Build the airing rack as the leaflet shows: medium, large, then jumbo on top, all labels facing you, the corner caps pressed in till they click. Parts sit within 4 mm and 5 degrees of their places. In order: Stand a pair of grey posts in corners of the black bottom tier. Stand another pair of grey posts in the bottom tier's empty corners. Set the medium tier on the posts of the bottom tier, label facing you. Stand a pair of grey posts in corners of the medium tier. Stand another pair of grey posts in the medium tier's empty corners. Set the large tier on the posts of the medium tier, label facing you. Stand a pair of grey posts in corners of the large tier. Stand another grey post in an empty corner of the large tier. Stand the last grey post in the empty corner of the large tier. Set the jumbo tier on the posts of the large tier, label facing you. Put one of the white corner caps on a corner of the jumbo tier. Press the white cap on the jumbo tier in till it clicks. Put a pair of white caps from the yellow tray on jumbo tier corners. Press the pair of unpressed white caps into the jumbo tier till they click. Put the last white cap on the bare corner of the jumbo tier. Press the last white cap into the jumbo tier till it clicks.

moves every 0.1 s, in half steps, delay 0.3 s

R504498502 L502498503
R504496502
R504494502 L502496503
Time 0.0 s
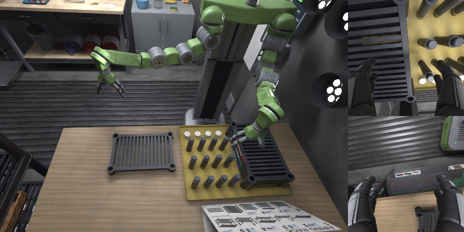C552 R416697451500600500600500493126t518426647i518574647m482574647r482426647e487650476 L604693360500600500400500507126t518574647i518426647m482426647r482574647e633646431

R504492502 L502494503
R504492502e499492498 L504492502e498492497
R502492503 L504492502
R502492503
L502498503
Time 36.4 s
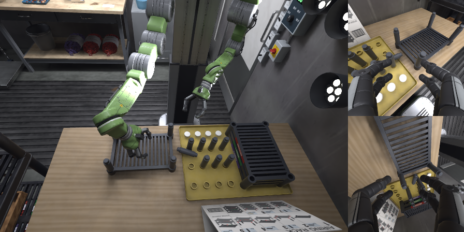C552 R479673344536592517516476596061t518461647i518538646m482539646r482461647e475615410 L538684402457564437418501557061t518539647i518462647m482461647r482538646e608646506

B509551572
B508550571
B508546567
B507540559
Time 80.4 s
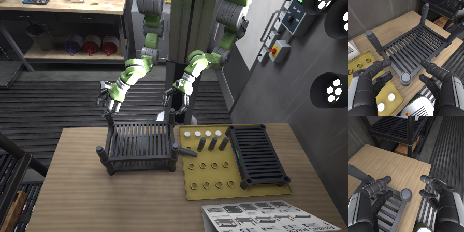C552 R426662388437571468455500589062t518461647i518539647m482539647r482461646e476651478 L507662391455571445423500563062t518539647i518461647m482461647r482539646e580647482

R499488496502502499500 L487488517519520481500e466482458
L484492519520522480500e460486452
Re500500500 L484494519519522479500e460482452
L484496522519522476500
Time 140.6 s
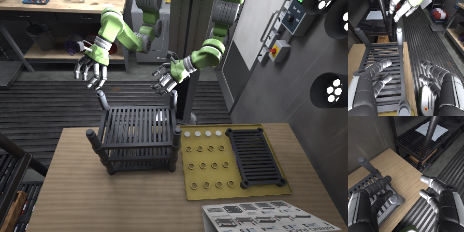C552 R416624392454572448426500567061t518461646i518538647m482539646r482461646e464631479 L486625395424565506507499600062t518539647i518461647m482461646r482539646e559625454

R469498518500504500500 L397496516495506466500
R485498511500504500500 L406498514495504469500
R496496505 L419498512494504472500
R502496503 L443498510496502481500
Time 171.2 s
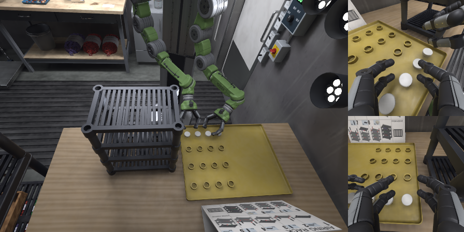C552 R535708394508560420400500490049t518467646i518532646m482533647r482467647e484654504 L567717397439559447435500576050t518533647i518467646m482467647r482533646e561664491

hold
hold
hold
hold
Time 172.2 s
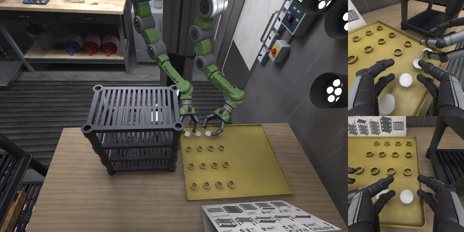C552 R535717394509559420401500489049t518467646i518532646m482533647r482467647e485655503 L567717396439559447435500576050t518533647i518467646m482467647r482533646e561664491

R498518501 L497518502
R497528502 L497528502
R498530501t500503500i500498500m500497500r500503500 L498530501500500500500t500497500i500502500m500503500r500498500
R500526503t500508500i500492500m500491500r500508500 L498524501t500491500i500508500m500508500r500492500
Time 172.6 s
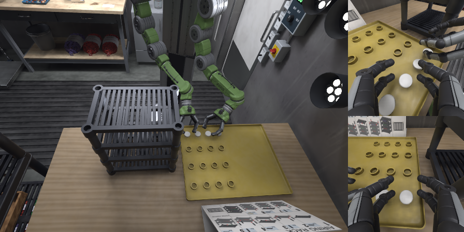C552 R535717394509559420401500489049t518467646i518532646m482533647r482467647e485655503 L566718396439559447435500576050t518533647i518467646m482467647r482533646e561664491

R500516503t500502500i500496500m500496500r500504500 L500514503t500497500i500501500m500502500r500499500
R498506504t500512497i500482496m500482495r500518495 L500504503t500491498i500513498m500513498r500487498
Rt500503500i500498500m500497500r500503500 Lt500498500i500502500m500502500r500498500
Rt500504501i500497501m500500501r500500501 Lt500495500i500504500m500504500r500496500
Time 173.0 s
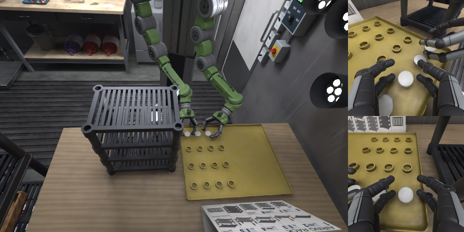C552 R535724394509559420401499489044t518470647i518530646m482530647r482469647e486656501 L566724396439559447435500576045t518530647i518469646m482469647r482531646e562664490

Rt500501501i500498501m500495500r500505500 Lt500498499i500504499m500505499r500495499
Rt500512496i500481494m500479493r500521493 Lt500486495i500520493m500522492r500479493
Rt500521491i500469485m500467485r500533485 Lt500478490i500533485m500534484r500466485
Rt500515493i500478489m500472488r500528488 Lt500481492m500533485
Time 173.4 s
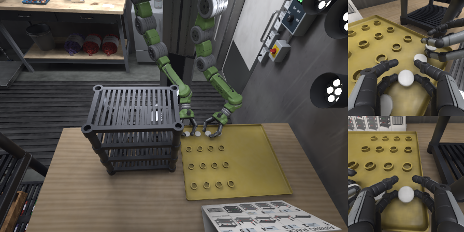C552 R535725394509559419401500489030t518476646i518522646m482525646r482474646e486656501 L566725396439559447435500576032t518524646i518475646m482475646r482526646e562665490

Rt500490504i500516506m500499501r500502501 Lt500494498i500510496m500528489r500472489
Lt500514506i500481508m500500501r500498501
R500494503 L500494503t500514506i500480509m500500502
R500486503r500504500 L500486503i500482507r500497501
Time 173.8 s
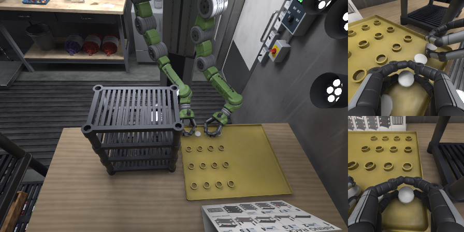C552 R535725394509559420401500489000t518491641i518502638m482523646r482477646e486656501 L566725396439559447435500576000t518508640i518497638m482478645r482524646e562665490

R498462501m500496499 L498468501t500504501i500492502m500503500
R498434501499502498500m500495499r500505499 L498448501r500496500
R498410501 L498428504m500505499r500495499
R500394503500504500500m500494499r500505499 L498414504
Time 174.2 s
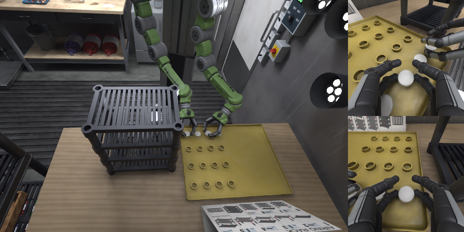C552 R535724394509559420401499489027t518478646i518521646m482525648r482476647e486656501 L566724396439559447435500576025t518521646i518480646m482475647r482525647e562664490

R500386503500506500500m500494498r500506498 L500406503m500506499r500495499
R500384503500506500500m500493498 L500404500r500494499
R498384501500504500500r500507498 L499404498m500507498r500494498
R500384500500504500500m500493498 L496404498m500507498r500493498
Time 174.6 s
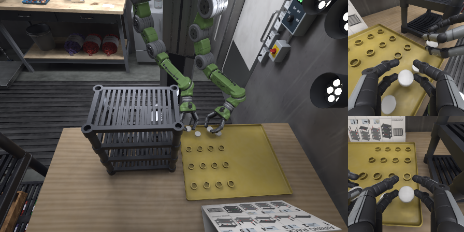C552 R534706394508559419400500490028t518478646i518522647m482525647r482476648e484654505 L566710396439559447434500575028t518522646i518478646m482475648r482524648e560663493

R498386501500506500500m500492498 L490406497m500508498
R500386503500506500500r500508498 L486406491500498500500
R498384501500506500500 L479408485m500508498r500492498
R496384501500506500500m500491498 L472412479498496501500
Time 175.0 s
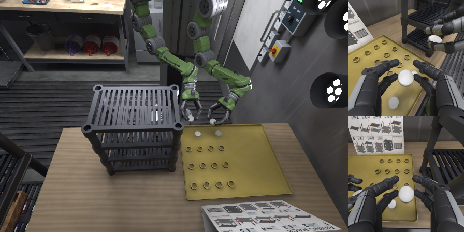C552 R534682394506559419400500493028t518478646i518522647m482524647r482476647e483648506 L566689396439559447434500575028t518522646i518478646m482476647r482524647e560659493

R492386499500508500500m500491497r500509497 L465416473500496503500m500509497r500492497
R488386497500508500500 L462418468500496503500r500491497
R481388491500508500500m500490497 L458424464500494500500m500510497
R472390486498508501500r500510497 L453428460500492500500
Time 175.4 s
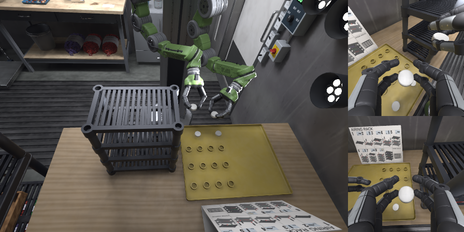C552 R534657394502559419400501497028t518478646i518522647m482524647r482476647e486641503 L562670392441559446433500574028t518522646i518478646m482476647r482524647e561655490

R460396482498508501500 L449430458498492501500m500510497r500490497e499486461
R448404476500510500500 L448434459498492501500e501488454
R431422466500512500500m500489497r500511497 L445436456499492498500m500511497r500489497e497484452
R416444457500512500500e493478480 L444440454499492498500e492476452
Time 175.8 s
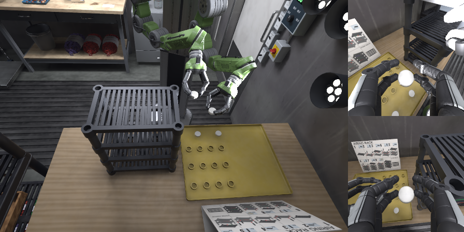C552 R530633391498558419400500503028t518478646i518522647m482524647r482476647e489631497 L553654384443559443429500571028t518522646i518478646m482476647r482524647e562650483

R406470453500512500500 L443440453498492501500
R402490451500512500500m500488497r500512497 L443442453498492501500m500512497r500488497
R402500451500512500500 L443442453498492501500
R402504451500514500500 L443442453500492500500r500488496
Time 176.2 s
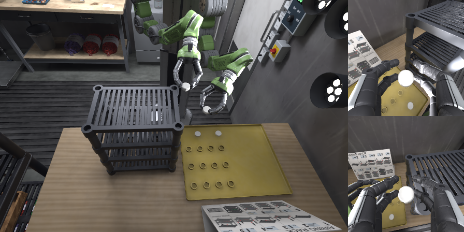C552 R516617384491558419401500511028t518478646i518522647m482524647r482476647e488622490 L542640373446559440425500567028t518522646i518478646m482476647r482524647e561647473

R400504452500514500500m500487496 L442446451499492498500r500487496
R400500452498514501500r500513497 L441448449497492500500m500513496
R400500452498514501500 L441454449498494501500
R400500452500514500500m500487496 L439460448500496500500r500487496
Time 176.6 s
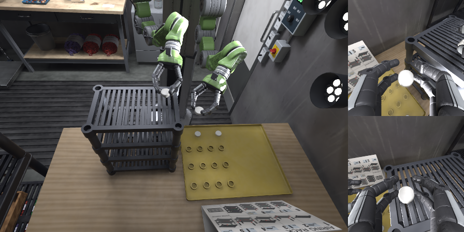C552 R495617372484559421402500520028t518478646i518522647m482524647r482476647e482620483 L530628362450559437422499562028t518522646i518478646m482476647r482524647e558640462

R400498452500516500500m500486496 L443476450500496500500m500514496
R400498452497516500500r500514496 L451490457r500486496
R398496453497518500500 L468502469
R400496455498518501500 L483508487497500500500m500515496
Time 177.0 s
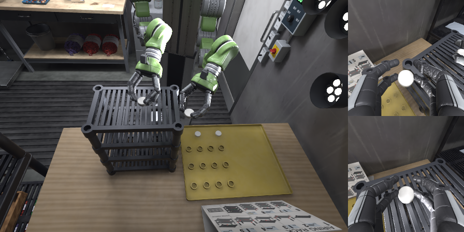C552 R474617361476559423405500530028t518478646i518522647m482524647r482476647e475617475 L517619350452559435419499559028t518522646i518478646m482476647r482524647e552631450

R402496455498518501500m500485496r500515496 L493510498r500485496
R404500457500518500500 Lm500515495
R413502459500516500500r500515495 L500502503
R428508466498512501500 Lm500516495
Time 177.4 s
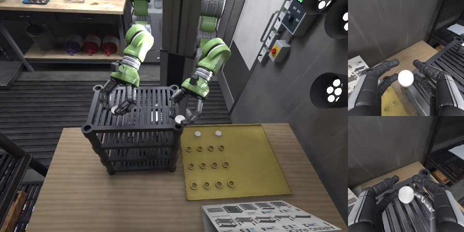C552 R452617349466559427409500542028t518478646i518522647m482523647r482476647e468611466 L510618342453559434418500558028t518522646i518478646m482476647r482524647e548627445

R450512479497508500500m500484495 Lr500484495
R474510492497506500500r500515495
R493506500 Lr500483495
Rm500483495r500516495 Lm500516495
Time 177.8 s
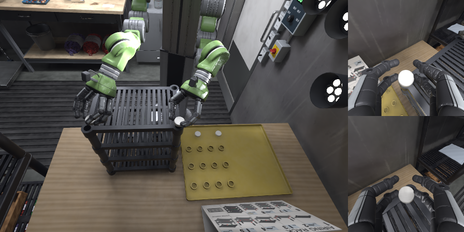C552 R433618340458559431415500552028t518478646i518522647m482524647r482477647e461603458 L510620342453559434418500558028t518522646i518478646m482477647r482524647e548628446

hold
R501498504500500500500m500483494 Lr500483494
Rr500516494 Lr500482494
Rm500482494 Lm500517494
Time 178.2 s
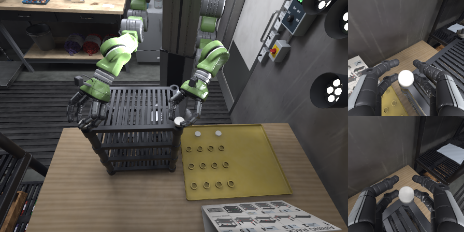C552 R429620338456559432416501555028t518478646i518522647m482524647r482477647e460602456 L510620342453559434418500558028t518522646i518478646m482477647r482524647e548628446

Rr500517494 L498498504
Lr500482494
Rm500482494 Lr500481494
Lm500518494
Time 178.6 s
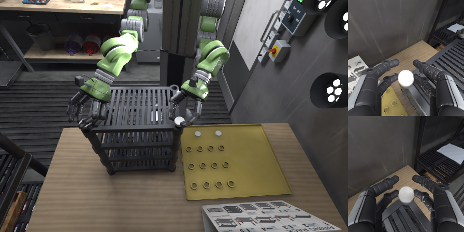C552 R430620338456559432416500555028t518478646i518522647m482523647r482477647e460602456 L510620342453559434418500558028t518522646i518478646m482477647r482523647e548628446

R499498506m500481494
R499498508r500518494 L499498506
Lr500480493
Rm500481493
Lm500519494
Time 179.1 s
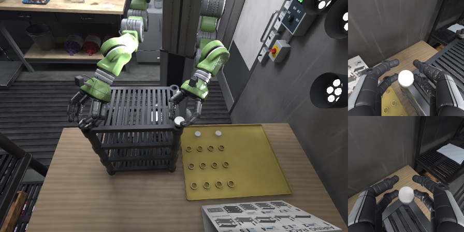C552 R430620338456559432416500555028t518478646i518522647m482523647r482477647e460602456 L510620342453559434418500558028t518522646i518478646m482477647r482523647e548628446

Rm500480493
R500500503r500519494
R498506501 L498506501r500479493
R497512500t500498500i500502500m500482493r500517494 L497514500t500502500i500498500m500517494r500481493
R497518502 L496518501
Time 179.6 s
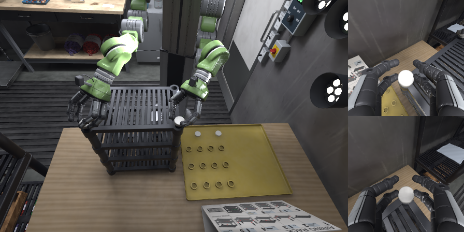C552 R430620338456559432416500555028t518478646i518522647m482523647r482477647e460602457 L510620342453559434418500558028t518522646i518478646m482477647r482523647e548629446

R498518504 L497516502
R499510506m500483494r500517494 L498510504
L501502504r500482494
Lr500483494
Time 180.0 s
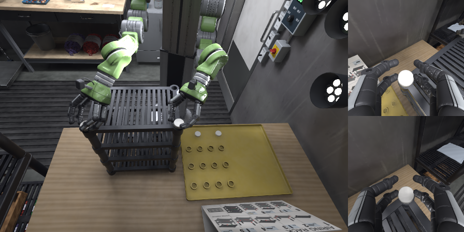C552 R429623338456559432416500555031t518476646i518523647m482523646r482476647e460603456 L509623342453559434418500558031t518524646i518476646m482476647r482523647e548630447

Rm500484494 Lm500517494
hold
Rm500484495
Rt500498500i500502500m500486495r500515494 Lt500502500i500498500m500515494r500485494
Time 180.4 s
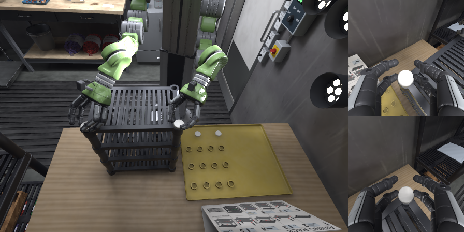C552 R429624338456559432416500555032t518476646i518524647m482523646r482476647e460604457 L509624342453559434418500558032t518524646i518476646m482476647r482523646e548631447

Rt500493500i500508500m500492496r500508496 Lt500508500i500492500m500508495r500492495
Rt500488500i500513500m500500497r500501497 Lt500513501i500487501m500501497r500500497
Rt500487500i500513500m500504498r500496498 Lt500512500i500487500m500496498r500504498
Rm500507500r500493499 Lt500508500m500494499r500506499
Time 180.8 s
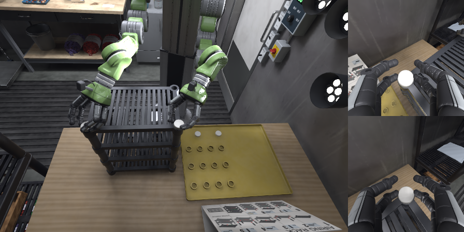C552 R429624338456559432416500555034t518475647i518524647m482523646r482477646e460604457 L509624342453559434418500558034t518525646i518475646m482476646r482523646e548631447

Rt500496500m500509501r500491500 Lm500492500r500508500
Rm500510502r500489502 Lm500490502r500510502
Rm500509502r500491502 Lm500491502r500509502
Rr500494502 Lm500493502r500507502
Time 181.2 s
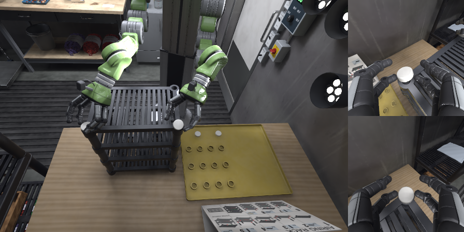C552 R429624338456559432416500555060t518461647i518538647m482528644r482472644e460604457 L509624342453559434418500558060t518538646i518462647m482472644r482528644e548631447

hold
hold
hold
hold
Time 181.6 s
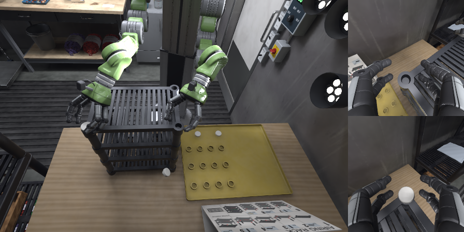C552 R429624338456559432416500555061t518461647i518538647m482538647r482462646e460604457 L509624342453559434418500558062t518539646i518461646m482462646r482538646e548631447

hold
hold
hold
hold
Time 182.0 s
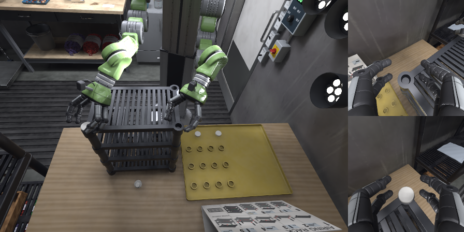C552 R429624338456559432416500555061t518461647i518538647m482538647r482461647e460604457 L509624342453559434418500558062t518539646i518461646m482461647r482539646e548631447

hold
hold
R499490506 L499490506
R499480506 L500482507
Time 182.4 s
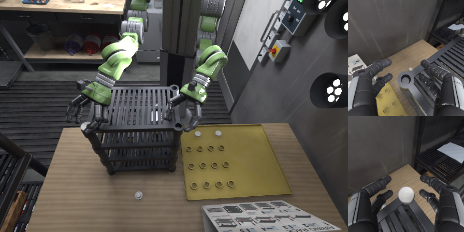C552 R429624338456559432416500555061t518461647i518538647m482538647r482461647e460604457 L509624342453559434418500558062t518539646i518461646m482461647r482539646e548631447

R502478506 L502478509
R502482506 L502482509
R499488506 L499488506
hold
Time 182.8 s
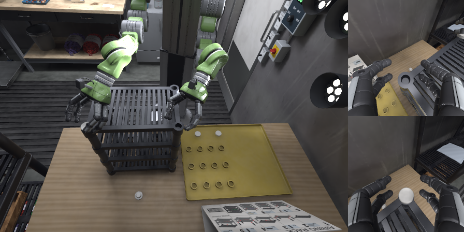C552 R429622338456559432416500555061t518461647i518538647m482538647r482461647e460603456 L510622342453559434418500558062t518539646i518461646m482461647r482539646e548630447

R498498504
Rt500503500i500497500m500497500r500503500 Lt500497500i500503500m500503500r500497500
Rt500508500i500492500m500492500r500508500 Lt500492500i500508500m500508500r500492500
Rt500512500i500488500m500488500r500512500 Lt500488500i500512500m500512500r500488500
Rt500512500i500488500m500488500r500512500 Lt500488500i500512500m500512500r500488500
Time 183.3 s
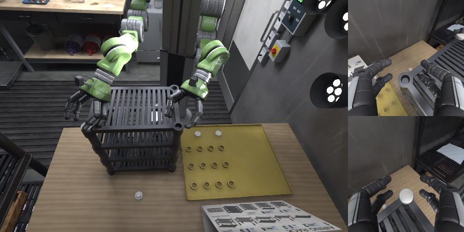C552 R430620338456559432416500555061t518461647i518538647m482538647r482461647e460602456 L510620343453559434418500558062t518539646i518461646m482461647r482539646e548629446

Rt500512500i500488500m500488500r500512500 Lt500488500i500512500m500512500r500488500
Rt500512500i500488500m500487500r500512500 Lt500488500i500512500m500512500r500488500
Rt500512500i500488500m500487500r500512500 Lt500488500i500512500m500512500r500488500
Rt500504499i500494498m500494498r500505498 Lt500497499i500504499m500504499r500496499
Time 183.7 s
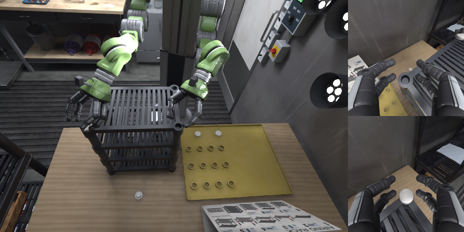C552 R430620338456559432416500555040t518472647i518528647m482528647r482471647e460602456 L510620343453559434418500558041t518528647i518471647m482471647r482529647e548629447

Rt500513495i500481493m500482493r500519493 Lt500489495i500517493m500517493r500483493
Rt500502500i500497500m500497500r500504500 Lt500497500i500504500m500504500r500496500
Rt500507498i500490497m500490497r500510497 Lt500495499i500508498m500508498r500492498
Rt500496502i500505503m500505503r500495503 Lt500488495i500517492m500517492r500483492
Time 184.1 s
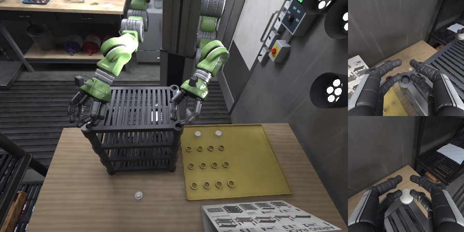C552 R430620338456559432416500555014t518486647i518515647m482515647r482484646e460602456 L510620343453559434418500558015t518515646i518483646m482484647r482516646e548629447

Rt500503499i500495498m500495498r500505498 Lt500501501i500499501m500499501r500501501
Rt500497502i500505503m500505503r500496503 Lt500495498i500508497m500509497r500491497
Ri500504502m500504502 Lt500505503i500493504m500494503r500506503
R499502506 L500500503
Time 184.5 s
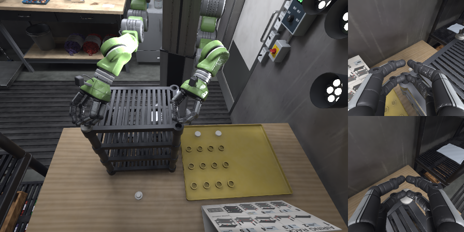C552 R430620338456559432416500555000t518491645i518507644m482507644r482492644e460602456 L510620343453559434418500558000t518508644i518494643m482494643r482506643e548629447

R499504506 L500504503
R500506503r500499500 L500506503
R500504503 L498506504r500501501
R498504504
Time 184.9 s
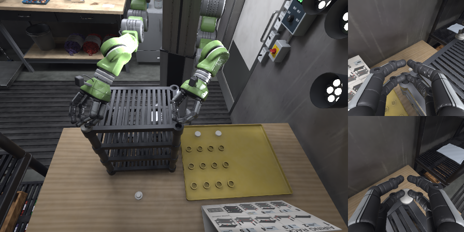C552 R430620338456559432416500555006t518489646i518511646m482511647r482489647e460602456 L510620343453559434418500558003t518511646i518491645m482491645r482509645e548629447

hold
hold
hold
hold
